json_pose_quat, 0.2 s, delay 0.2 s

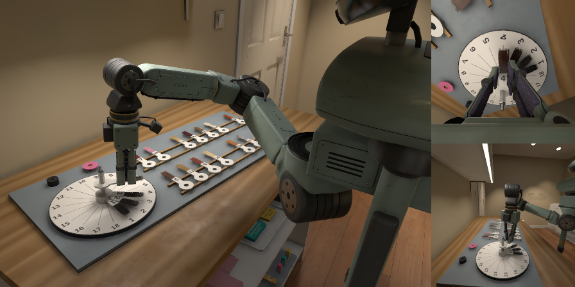R 652 107 84, 5 5 -100, -78 62 0, 17. Base. Camera 120 564 518, 46 -76 -45, -85 -53 3
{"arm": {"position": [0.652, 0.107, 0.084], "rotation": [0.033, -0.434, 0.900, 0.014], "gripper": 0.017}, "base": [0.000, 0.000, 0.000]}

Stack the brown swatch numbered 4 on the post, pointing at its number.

{"arm": {"position": [0.652, 0.108, 0.062], "rotation": [0.032, -0.433, 0.901, 0.013], "gripper": 0.012}}
